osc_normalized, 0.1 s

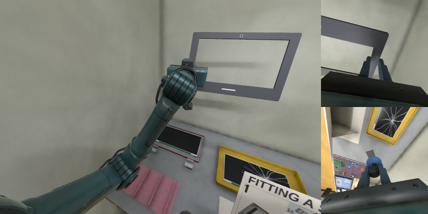R 385 -524 327, 1 -28 -96, 95 32 -8, 25. L 567 -12 472, 99 -15 -4, 15 99 0, 22. Base. Camera 117 16 590, 82 15 -55, 18 -98 0

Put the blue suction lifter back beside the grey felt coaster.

[0.000, 0.000, 0.000, 0.000, 0.000, 0.000, 0.72, 0.000, 0.000, 0.000, 0.000, 0.000, 0.000, 0.76, 0.014, -0.016, -0.037]
